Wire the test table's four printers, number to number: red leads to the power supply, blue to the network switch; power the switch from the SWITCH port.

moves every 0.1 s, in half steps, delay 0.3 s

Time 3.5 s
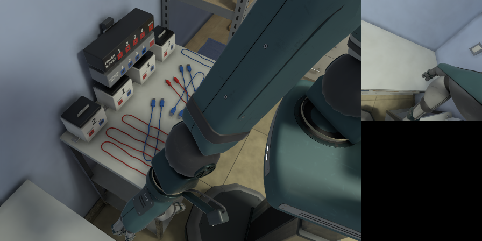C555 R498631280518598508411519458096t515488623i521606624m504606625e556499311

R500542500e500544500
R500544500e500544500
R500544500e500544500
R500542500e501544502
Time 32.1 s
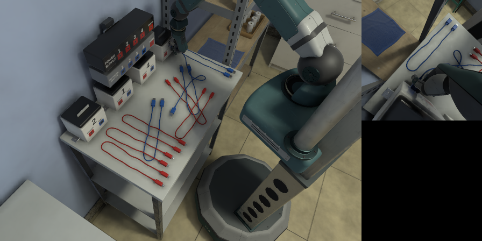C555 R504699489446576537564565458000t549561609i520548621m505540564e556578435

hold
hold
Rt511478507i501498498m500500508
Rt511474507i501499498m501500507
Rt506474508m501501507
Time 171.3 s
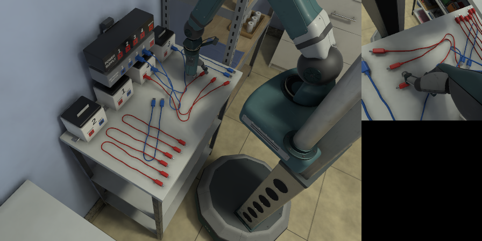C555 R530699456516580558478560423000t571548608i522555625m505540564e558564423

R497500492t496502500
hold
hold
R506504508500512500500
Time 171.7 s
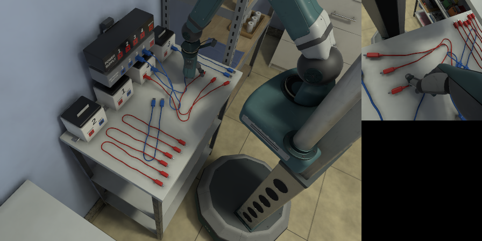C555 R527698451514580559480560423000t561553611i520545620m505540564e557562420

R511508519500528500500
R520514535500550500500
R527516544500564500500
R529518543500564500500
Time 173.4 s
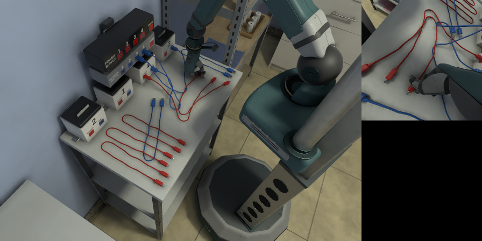C555 R536706462545580540441560446000t549558611i520545620m505540564e558569430

Rt480509497i501496497
Rt480505499
Rt485500500
Rt486496502
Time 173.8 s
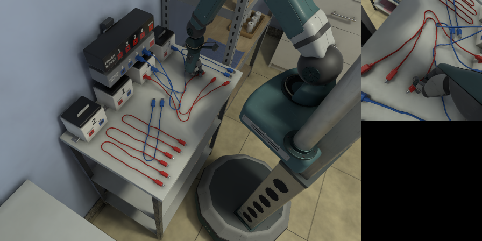C555 R536705462545580540441560446000t543562610i520547620m505540564e558569430

Rt486499501
Rt487500503
Rt488500504
Ri500501500
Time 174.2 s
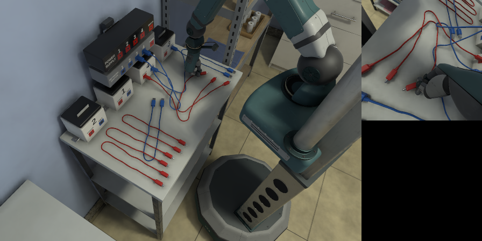C555 R536705462545580540441560446000t534566606i520541616m505540564e558569430

Rt487499504
hold
hold
hold
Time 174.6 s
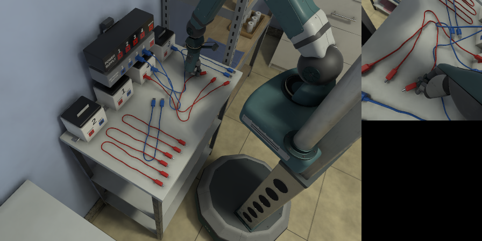C555 R536705462545580540441560446000t533567606i521542617m505540564e558569430

hold
hold
hold
hold
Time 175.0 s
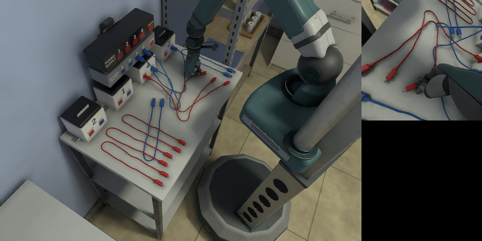C555 R536705462545580540441560446000t533567606i520543617m505540564e558569430

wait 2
Rt494487511i500501501
Rt500486511i500502502
Rt501486511
Rt499483511
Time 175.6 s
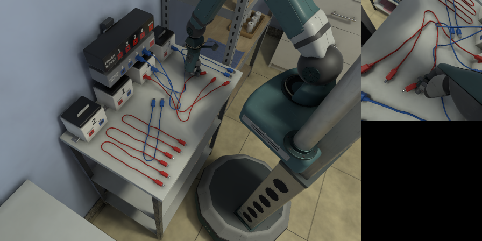C555 R536705462545580540441560446000t533567607i520543617m505540564e558569430

Rt499476511
Rt500479507
Rt500484502
Rt501502499
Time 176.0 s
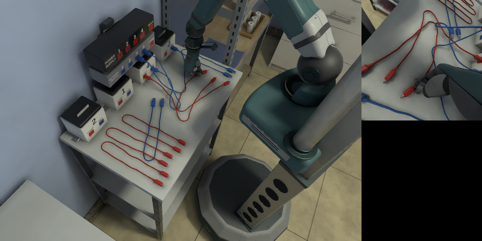C555 R535705461545580540441560447000t536559613i520544619m505540564e558569430

Rt504510498
Rt505512497
Rt506508497
Rt505505498
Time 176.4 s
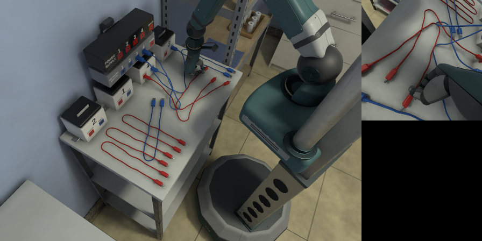C555 R536706462545580540441560446000t536540620i520545619m505540564e558569430

Rt500504499
R500496500t499504499
R500490500t499504497
R498480501500506500500t499502498
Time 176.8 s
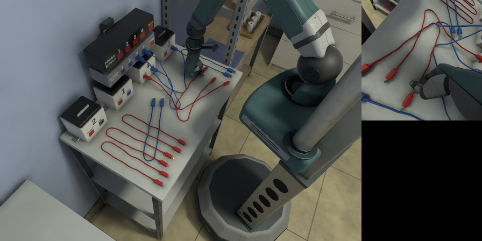C555 R536706462545580540441560446000t543551617i520545619m505540564e558569430

R494472502500518500500t503499499
R486472505500538500500t506498500
R479478508500556500500t506498500
R479486508500560500500t505499500
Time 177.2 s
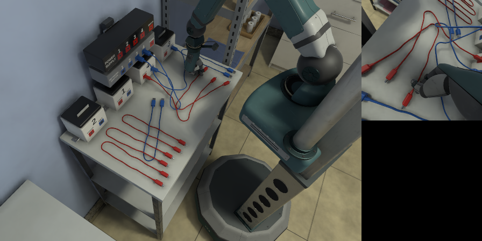C555 R536704462545580540440560447000t542555615i520545619m505540564e559568430

R484492505500552500500t505500499
R490496503500534500500t504500499
R496498501500516500500t504500498
R498500501500506500500t504501498
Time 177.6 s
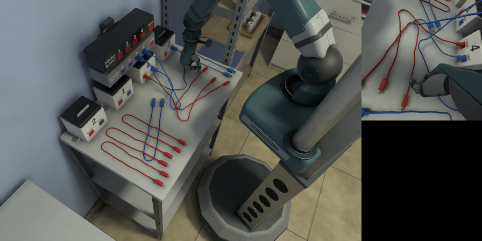C555 R533699462555580525427560467000t548553615i520545619m505540564e560567429

Rt504501499
Rt503501499
Rt504500498
R500500500500498500500
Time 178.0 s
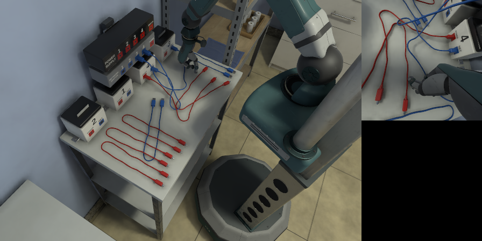C555 R531698462559580513422560483000t554553613i520545619m505540564e559567430

R503500500500488500500t502500499
R504500499500472500500
R510500500500446500500
R514500499500424500500
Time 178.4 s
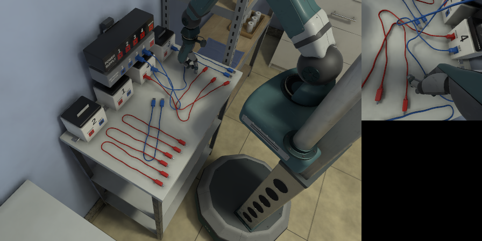C555 R531698462559580513422560483000t558554611i520545619m505540564e559567430

R519500499500422500500
R516498498500436500500
R512498499500458500500
R506500501500478500500
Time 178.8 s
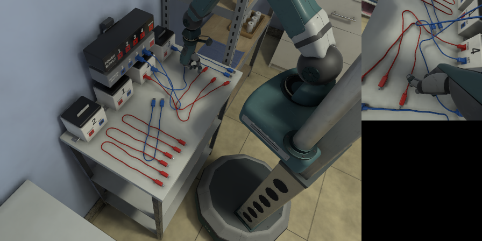C555 R533699463551580532433560457000t559554611i520545619m505540564e560566429

hold
R500500500
hold
hold
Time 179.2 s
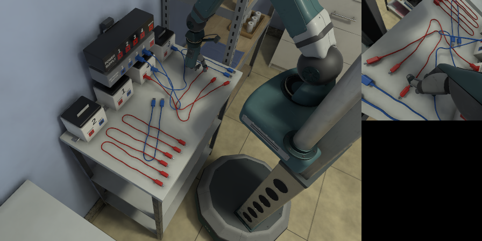C555 R535698463537580547451560437000t559554611i520545619m505540564e561564428

R506506508500504500500t499501500
R512512516500506500500
R519520526500508500500
R523524528500510500500
R518526521500508500500
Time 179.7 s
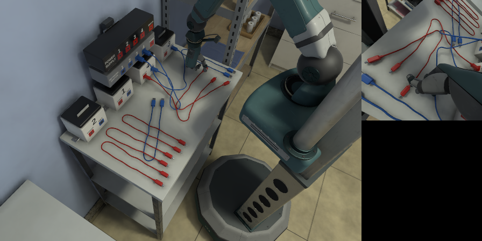C555 R535699464537580547450560437000t559554611i520545619m505540564e561565428

R510526510
R502518503
R500510500
hold
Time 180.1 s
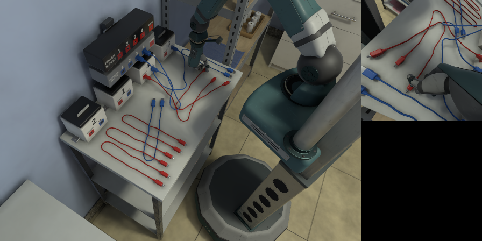C555 R539704469540580545447560441000t558554611i520545619m505540564e562568433

hold
hold
Rt484507501
hold
Rt484506501
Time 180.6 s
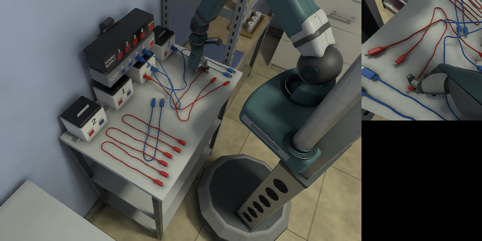C555 R539706469540580545447560441000t558554611i520545619m505540564e561570434

Rt485505500
Rt485504501
Rt485504501
Rt485503501i501499500
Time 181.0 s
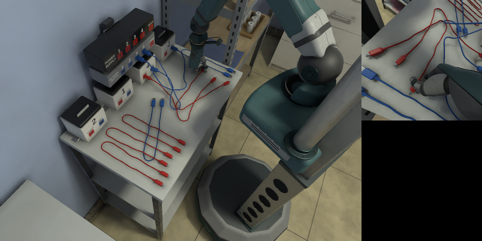C555 R539706469540580545447560440000t547557613i520545620m505540564e561570434

Rt486501502
Rt488500502
Rt489500502
hold
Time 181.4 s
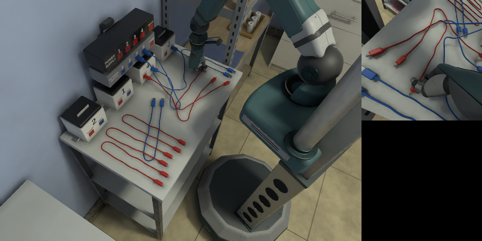C555 R539706469540580545447560440000t546556613i520545620m505540564e561570434

hold
R500492500
R499478496500498500500
R494454482500486500500
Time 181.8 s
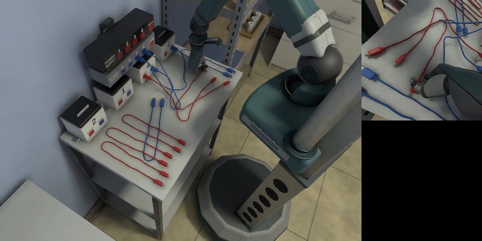C555 R539706469540580545447560441000t546554613i521544619m505540564e561570434

R492440471500476500500
R491448474500478500500
R494468485500486500500
hold
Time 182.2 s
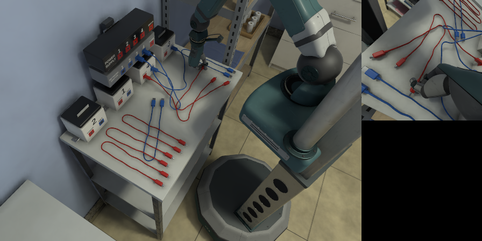C555 R538699467537580547450560437000t546554613i521545620m505540564e562566431

hold
R500500500
hold
R499498498500498500500
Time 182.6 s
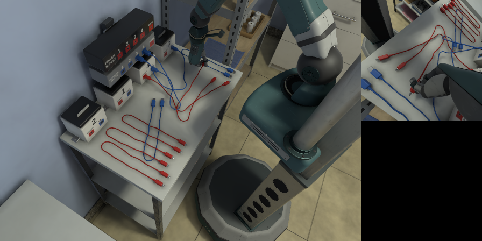C555 R537694464533580551456560433000t546554613i521545620m505540564e564560426

R495488494500486500500
R490474483500470500500
R482452469501446502500
R475434456501424502500
R467426452503412500500
R463424453503408500500
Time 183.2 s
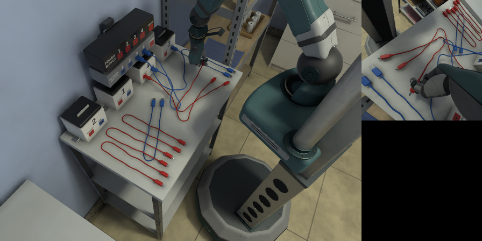C555 R536691463528580554463560429000t546554613i521545620m505540564e565558424

R459426458503410500500
R455430461503414500500
R446442467503422500500
R436454473503432500500
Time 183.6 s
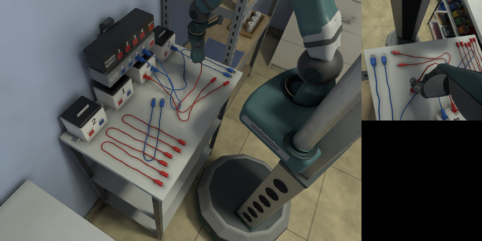C555 R528677454492579561508562422000t546554613i521545620m505540564e571548412

R428472483502444499500
R424486494502458499500
R424502508500474500500
R429512517501488502500
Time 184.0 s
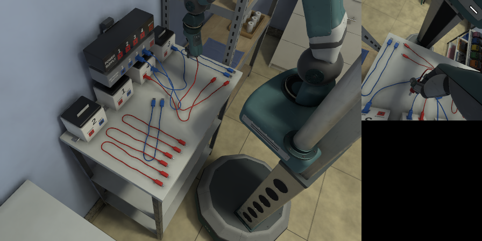C555 R518665447462578551544563436000t546554613i521545620m505540564e575544404

R436518524501494502500
R442516525
R452512523
R466508518
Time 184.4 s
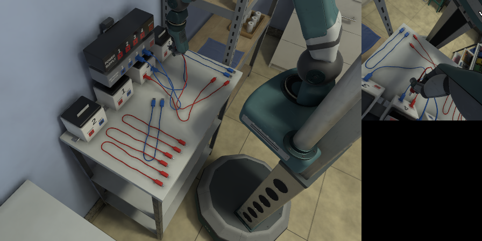C555 R501664446451578539560563451000t546554613i521545620m505540564e567548405

R481504511
R492500506
hold
hold
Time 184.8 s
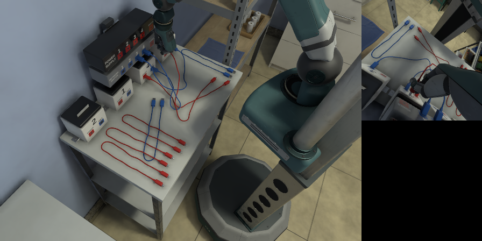C555 R490666450450577539561563452000t546554613i521545620m505540564e560554409

R500500500
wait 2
R495500504499500498500
R490500507498500497500
R489502508
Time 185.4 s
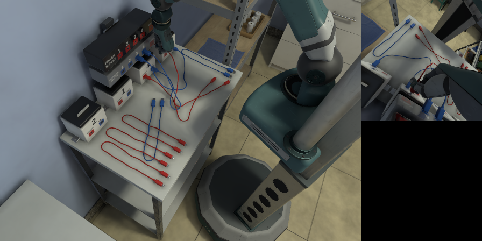C555 R489666451450577539560564452000t546554613i521545620m505540564e559555409

R489500508
R492500506
R492500506
R492500506
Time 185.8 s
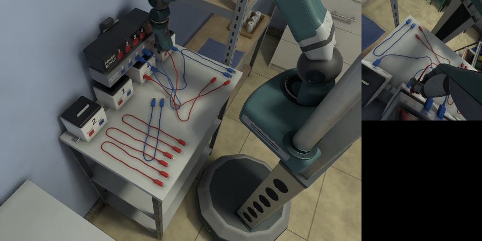C555 R488667452451578538561562451000t546554613i521545620m505540564e557557410

R492500506
hold
R495502504
hold
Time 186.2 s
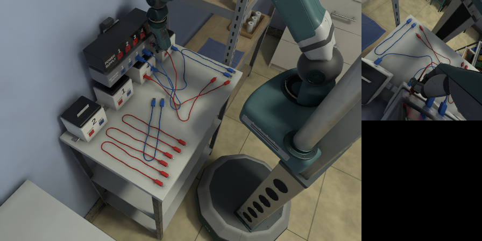C555 R486667453451578538561562451000t546554613i521545620m505540564e556558411

hold
hold
Rt495502501
Rt495504500
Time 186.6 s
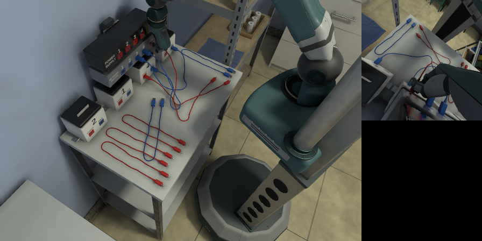C555 R486667453451578538561562451000t546555613i521546620m505540564e556558411

hold
Rt492504500
Rt491504500
Rt489503501
Rt484509498
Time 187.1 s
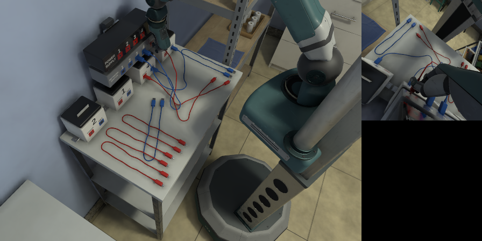C555 R486667453451578538561562451000t547556612i521546620m505540564e556558411

Rt478510498
Rt479511498
Rt481509498
Rt481508499
Rt481505500
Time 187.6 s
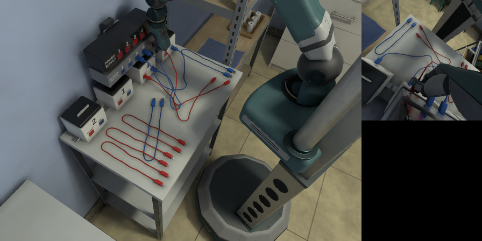C555 R486667453451578538561562451000t546557612i521547620m505540564e556558411

Rt481503501
hold
hold
hold
Rt476512495
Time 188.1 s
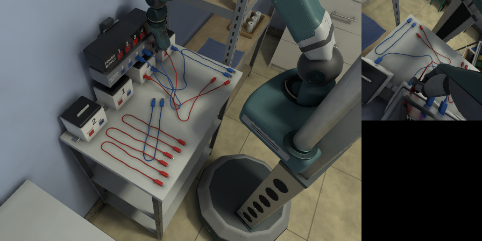C555 R486667453451578538561562451000t545557612i521547620m505540564e556558411

Rt476511496
Rt476511496
Rt477511496
hold
Rt477510497
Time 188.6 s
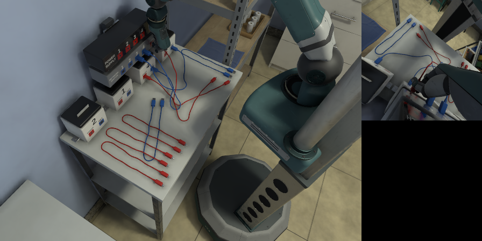C555 R486667453451578538561562451000t544558612i521547620m505540564e556558411

Rt482511496
Rt484511495
Rt483511496
Rt483511496
hold
Rt483510497
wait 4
R496500505498496497500
R495498506495494494500
R493500508
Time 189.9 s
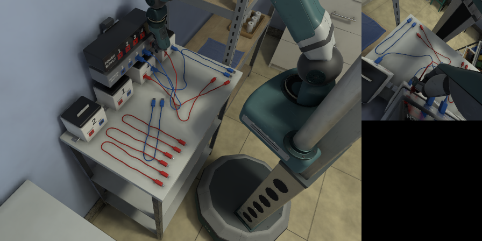C555 R485667453451578538561562451000t545559611i521547621m505540564e556558411

R489504508499498498500
R490502507
hold
hold
